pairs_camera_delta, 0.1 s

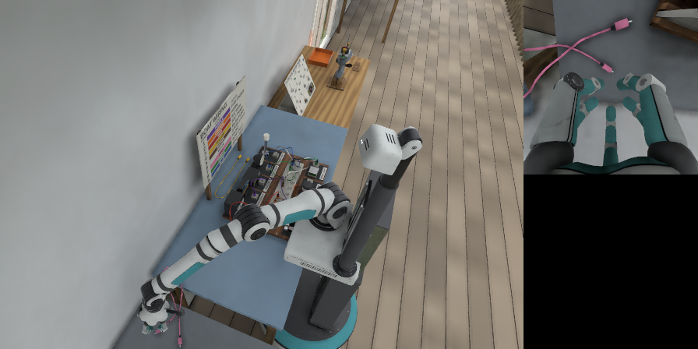R -413 570 1264, -20 69 69, -85 23 -47, 42, tips 0 -29 147, 27 -9 146, 17 23 146, -17 23 147, -28 -9 146. Base. Camera 2196, 4 -65 -76

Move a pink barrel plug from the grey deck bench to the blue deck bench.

position x=-2 y=+16 z=+18 grip=+1 thumb thumb_x=+0 thumb_y=+0 thumb_z=+0 index index_x=+0 index_y=+0 index_z=+0 middle middle_x=+0 middle_y=+0 middle_z=+0 ring ring_x=+0 ring_y=+0 ring_z=+0 little little_x=+0 little_y=+0 little_z=+0 | base forward=+0 left=+0 turn_left=+0.0
